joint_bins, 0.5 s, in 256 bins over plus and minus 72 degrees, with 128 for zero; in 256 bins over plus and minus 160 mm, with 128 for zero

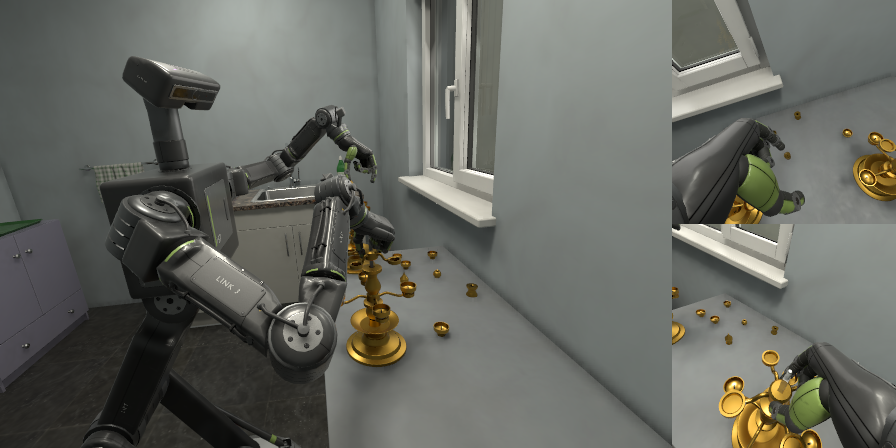R joints 56 30 -47 122 50 -87 63, 449 -19 274, -7 38 -92, 97 23 2, 15, tips 15 26 124, 15 67 125, 7 45 62, -10 43 56, -22 42 51. L joints 90 62 -57 104 88 -91 56, 476 260 413, -11 -36 -93, -98 -11 16, 41, tips 15 -8 124, 15 -85 126, 6 -44 74, -10 -40 66, -22 -39 59. Torso joints 456. Base. Camera 321 -762 572, 6 96 -28, 99 -9 -8

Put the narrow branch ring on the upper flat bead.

123 129 126 128 124 132 127 0 128 128 128 128 128 128 128 128 128 128 128 128 128 128 128 128 128 128 128 128 128 128 110 128 128 128 128 128 128 128 128 128 128 128 128 128 128 128 128 128 128 128
